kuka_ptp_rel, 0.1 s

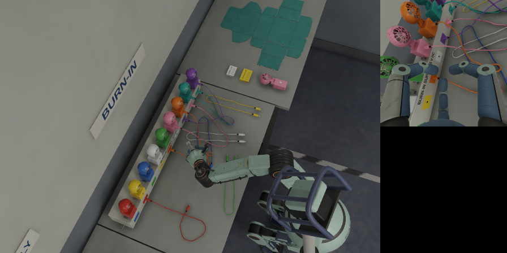R joints -20 11 100 -79 60 -83, 596 -17 136, 57 -66 -48, -52 16 -84, 24, tips 0 -20 132, 17 10 132, -17 9 133. Torso joints 53. Base. Camera 211 709 1868, 22 -42 -88, -92 -40 -4

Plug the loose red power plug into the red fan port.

PTP_REL {A1 -2.17, A2 1.28, A3 -2.36, A4 3.35, A5 3.27, A6 2.15}
GRIP(23.8)
